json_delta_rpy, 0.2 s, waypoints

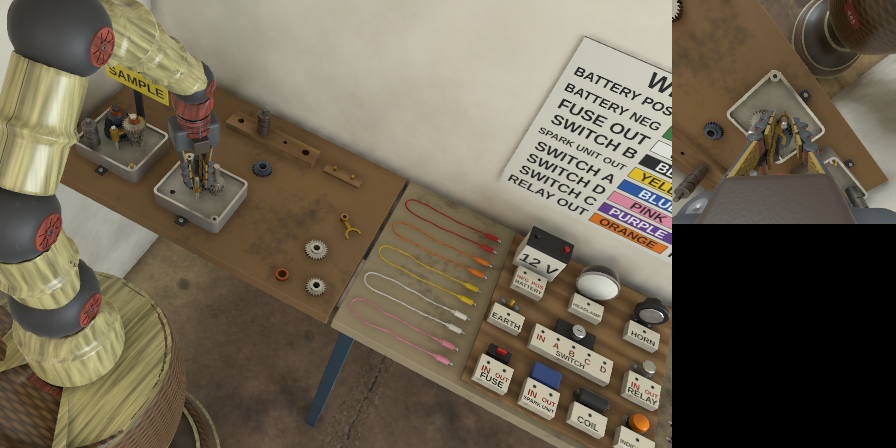R 462 77 109, 1 0 -100, -84 55 -1, 24. Base. Camera -192 -467 1169, 56 18 -81, 50 -85 16

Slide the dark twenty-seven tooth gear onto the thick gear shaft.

{"arm": {"position": {"x": 42.2, "y": 17.8, "z": 57.6}, "rotation": {"roll": -0.2, "pitch": 0.0, "yaw": 0.0}, "grip": 0.32}, "base": {"forward": 0.4, "left": 0.0, "turn_left": 0.0}}
